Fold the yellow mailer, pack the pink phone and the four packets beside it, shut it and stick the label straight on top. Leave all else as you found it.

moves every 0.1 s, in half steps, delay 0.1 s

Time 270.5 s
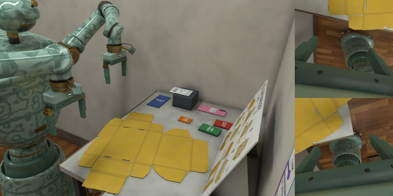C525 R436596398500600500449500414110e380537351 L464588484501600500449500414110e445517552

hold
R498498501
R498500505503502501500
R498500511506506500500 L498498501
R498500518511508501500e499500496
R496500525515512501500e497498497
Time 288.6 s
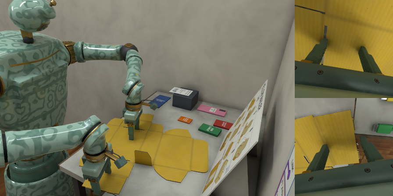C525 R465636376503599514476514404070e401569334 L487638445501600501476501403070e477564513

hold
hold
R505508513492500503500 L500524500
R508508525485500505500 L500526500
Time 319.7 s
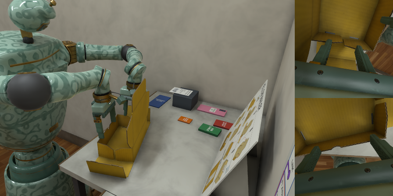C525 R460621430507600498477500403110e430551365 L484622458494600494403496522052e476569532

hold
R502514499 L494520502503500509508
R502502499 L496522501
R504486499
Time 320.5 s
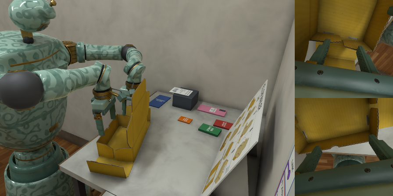C525 R462615425506600503478504403100e428549361 L483622458493600493403495523060e476569532

R529488418519498506505
R522492410518500502500
R513500401516500499504
R507508403514500497500
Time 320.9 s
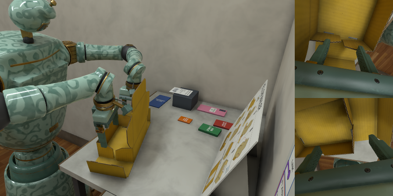C525 R467612406504598517478518404109e417555346 L483622457493600494403495522060e476569532

R507520415512500498500
R507550451
R506578487498502501500
R505580509490502501500
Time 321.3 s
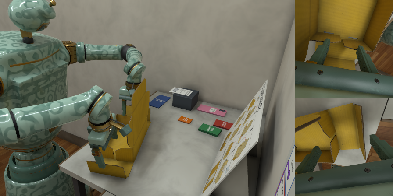C525 R468620392505597524479525405109e406562337 L483622457493600494403495522060e476569532

R505564515482500504500
R506556519480500505500
R509552520480500505500
R508532523488500502500
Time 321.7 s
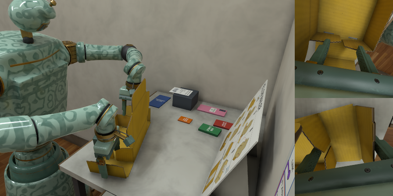C525 R469634395503599512478513403109e412567341 L483622457493600494403495522060e476569532

R506512523
R505502513
hold
hold
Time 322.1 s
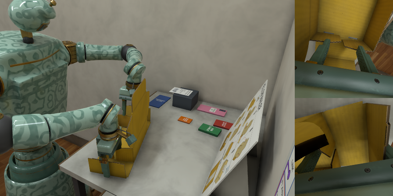C525 R470636399502600509478509403109e416568345 L483622457493600494403494522059e476569532

R503502501
hold
R505504502
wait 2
R506502504 L501524502502502506510
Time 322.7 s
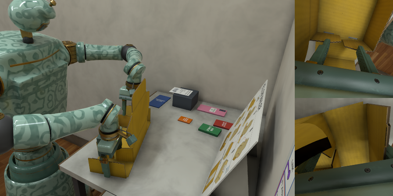C525 R470636399502600509477509403109e417568345 L483622457493600494403495522060e476569532

R507502508 L499522504
L501526504504500505500
hold
hold
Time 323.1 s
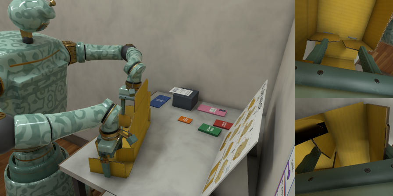C525 R470637399502600508477508403110e417568346 L483622457492600494403494523068e476568532

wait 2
R505480509508498497500 L501526504
R506458511514498497500 L501524504
R506442519518500496500
R508444523518500496500 L501524504
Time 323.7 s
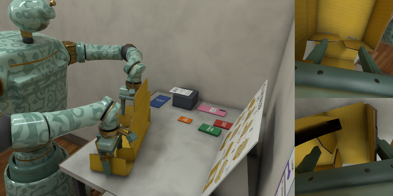C525 R470632399503599512478512403110e416567345 L483622457492600494403494523068e476568532

R503476503516500497500
R497514480
R497544480
R500554494
